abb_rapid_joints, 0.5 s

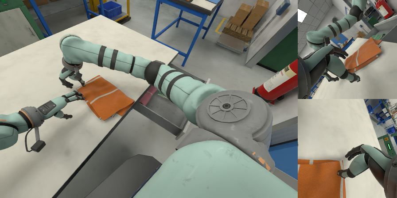R joints 64 33 -40 81 85 -93 23, 590 -98 838, -9 -20 -98, 63 75 -21, 45, tips 13 10 104, 17 68 105, 3 68 105. L joints 72 49 -76 108 72 -14 6, 465 -45 869, 13 -48 -87, -22 84 -50, 70, tips 13 2 104, 18 -81 105, 3 -80 105. Torso joints 199. Base. Head -43 49. Camera 142 -53 1307, 34 -45 -83, -67 -73 12
T_ROB_R: MoveAbsJ [64.0,32.8,-40.0,80.9,84.6,-93.3,22.6], vmax, fine, tool0;
T_ROB_R: g_MoveTo 45.4;
T_ROB_R: Set_thumb [12.8,10.3,104.1];
T_ROB_R: Set_index [17.5,68.5,105.2];
T_ROB_R: Set_middle [3.3,68.1,105.1];
T_ROB_L: MoveAbsJ [71.9,48.8,-76.4,108.4,72.2,-14.0,6.0], vmax, fine, tool0;
T_ROB_L: g_MoveTo 69.8;
T_ROB_L: Set_thumb [12.6,2.0,104.4];
T_ROB_L: Set_index [17.6,-80.6,105.2];
T_ROB_L: Set_middle [3.4,-80.2,105.1];
Set_torso [199.2];
Set_base [0.0,0.0,0.0];
Set_head [-43.0,48.8];

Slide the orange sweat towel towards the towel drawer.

T_ROB_R: MoveAbsJ [62.0,32.3,-40.4,80.2,82.3,-90.8,20.7], vmax, fine, tool0;
T_ROB_R: g_MoveTo 45.8;
T_ROB_R: Set_index [17.8,69.1,104.7];
T_ROB_R: Set_middle [3.4,68.5,105.9];
T_ROB_L: MoveAbsJ [67.9,41.0,-71.4,97.7,114.0,-20.3,-40.1], vmax, fine, tool0;
T_ROB_L: g_MoveTo 69.2;
T_ROB_L: Set_thumb [12.7,1.6,104.3];
T_ROB_L: Set_index [17.5,-80.1,105.0];
T_ROB_L: Set_middle [3.4,-80.4,105.1];
Set_base [0.1,0.2,0.0];
Set_head [-42.9,48.8];
